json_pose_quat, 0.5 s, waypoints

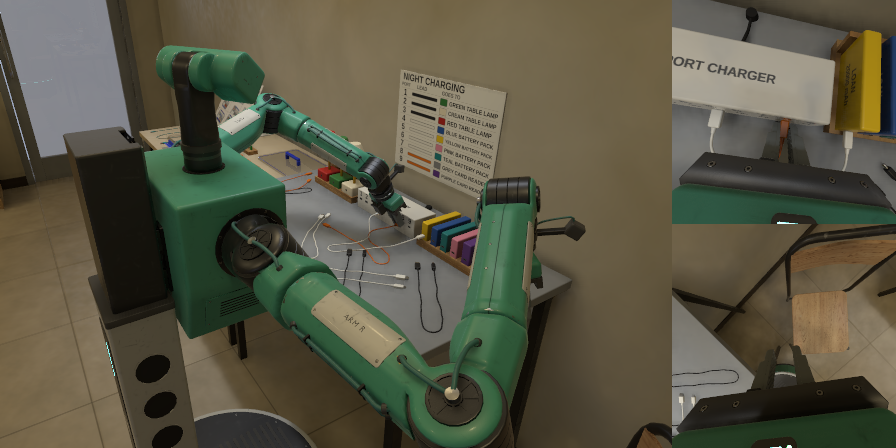R 427 -485 216, 21 -14 -97, -57 -82 0, 25. L 688 141 49, 50 -1 -87, -1 -100 1, 12. Base. Camera -223 -883 723, 49 74 -45, 84 -55 1
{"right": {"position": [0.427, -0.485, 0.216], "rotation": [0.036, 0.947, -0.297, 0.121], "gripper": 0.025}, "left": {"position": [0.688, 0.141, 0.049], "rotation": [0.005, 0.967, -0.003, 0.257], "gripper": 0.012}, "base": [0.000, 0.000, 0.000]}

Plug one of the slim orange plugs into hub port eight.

{"right": {"position": [0.427, -0.485, 0.217], "rotation": [0.037, 0.946, -0.297, 0.122]}, "left": {"position": [0.686, 0.141, 0.050], "rotation": [0.005, 0.966, -0.003, 0.257], "gripper": 0.027}}
